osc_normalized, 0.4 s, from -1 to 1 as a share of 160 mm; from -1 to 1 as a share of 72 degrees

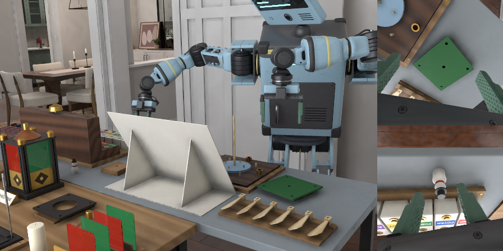R 55 -745 77, 39 -5 -92, 13 99 0, 48. L 480 -59 222, 0 0 -100, 0 100 0, 110. Base. Camera 1906 20 551, -93 -27 -24, -26 96 -4

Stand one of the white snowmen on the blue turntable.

[0.070, -0.013, -0.165, 0.000, 0.000, 0.000, 0.12, 0.000, 0.000, 0.000, 0.000, 0.000, 0.000, -1.00, 0.000, 0.000, 0.000]
